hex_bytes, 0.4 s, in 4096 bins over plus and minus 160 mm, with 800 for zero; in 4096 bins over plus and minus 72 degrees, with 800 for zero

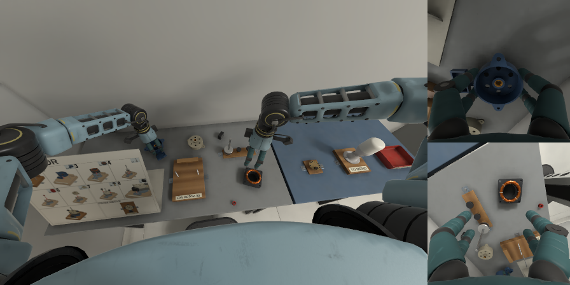R 152 478 262, -1 100 0, -28 0 -96, 89, tips 19 -53 131, 19 53 131, -19 53 131, -19 -53 131. L -298 613 375, 0 100 0, -59 0 81, 60, tips 19 38 130, 19 -39 131, -19 -41 131, -19 40 131. Base. Head -8 57. Camera 1453, 0 84 54, 100 0 0

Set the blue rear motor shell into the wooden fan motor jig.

8008008008008008003368008008008008008008008008008008008008018027B9800800800970800800800800800800800800800800800800800800800800800
